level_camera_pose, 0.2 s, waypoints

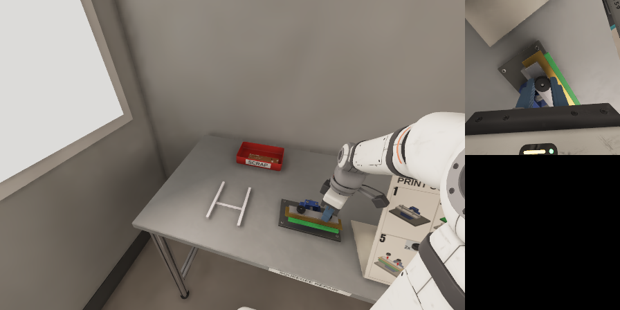R 302 503 355, -1 100 0, -71 -1 -71, 26. Camera 590, 0 60 80, 100 0 0
R576626339499600500429499429026

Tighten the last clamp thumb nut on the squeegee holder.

R576626339499600500428499430040
